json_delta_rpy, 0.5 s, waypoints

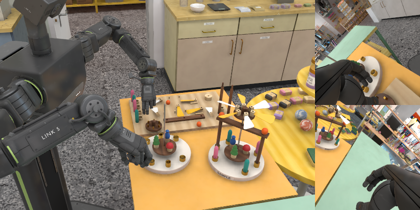R 454 -250 334, 0 0 -100, 99 17 0, 30, tips 12 18 104, 20 61 105, 6 60 105, -8 34 55, -18 33 50. L 319 275 128, 1 0 -100, -30 95 0, 28, tips 12 -19 104, 20 -59 105, 6 -60 105, -8 -33 55, -18 -33 50. Base. Camera 668 -802 909, -22 80 -56, 97 26 -1

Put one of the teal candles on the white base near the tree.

{"right": {"position": {"x": 0.4, "y": 0.1, "z": 0.1}, "thumb": {"thumb_x": 0.0, "thumb_y": -0.1, "thumb_z": 0.0}, "index": {"index_x": 0.1, "index_y": -0.5, "index_z": -0.2}, "middle": {"middle_x": 0.0, "middle_y": -0.3, "middle_z": 0.0}, "ring": {"ring_x": -0.3, "ring_y": -0.1, "ring_z": -0.6}, "little": {"little_x": 0.6, "little_y": 0.1, "little_z": -0.5}}, "left": {"position": {"x": -61.0, "y": 44.6, "z": -13.9}, "rotation": {"roll": -0.1, "pitch": 0.2, "yaw": -19.7}, "thumb": {"thumb_x": 0.0, "thumb_y": 0.2, "thumb_z": 0.0}, "index": {"index_x": 0.0, "index_y": 0.6, "index_z": 0.0}, "middle": {"middle_x": 0.0, "middle_y": -0.2, "middle_z": 0.1}, "ring": {"ring_x": 0.0, "ring_y": 0.1, "ring_z": -0.1}, "little": {"little_x": -0.3, "little_y": -0.5, "little_z": -0.7}}, "base": {"forward": -0.1, "left": 0.1, "turn_left": 0.0}}
